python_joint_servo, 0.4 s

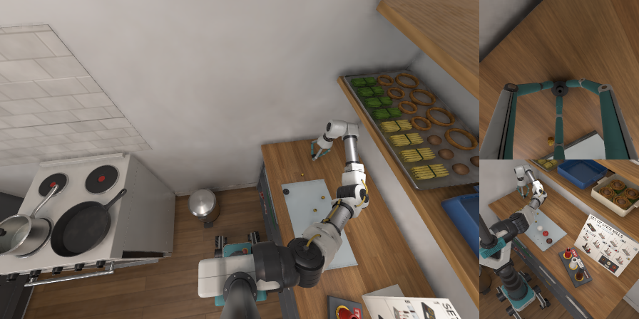R joints 58 56 -37 52 -120 97 -39, 595 -564 15, 0 0 -100, -91 -42 0, 32, tips 0 -20 198, 20 12 199, -20 12 199. Torso joints 363. Base. Camera 69 -18 1011, 48 -4 -88, -10 -100 -1
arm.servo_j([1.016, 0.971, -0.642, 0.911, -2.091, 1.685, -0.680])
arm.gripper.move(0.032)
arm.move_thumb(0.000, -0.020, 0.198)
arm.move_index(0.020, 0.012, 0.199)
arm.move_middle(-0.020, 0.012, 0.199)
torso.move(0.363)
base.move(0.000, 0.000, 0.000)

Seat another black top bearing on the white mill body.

arm.servo_j([1.054, 0.993, -0.641, 0.956, -2.084, 1.748, -0.660])
arm.gripper.move(0.017)
arm.move_thumb(0.000, -0.011, 0.196)
arm.move_index(0.006, 0.004, 0.195)
arm.move_middle(-0.006, 0.004, 0.195)
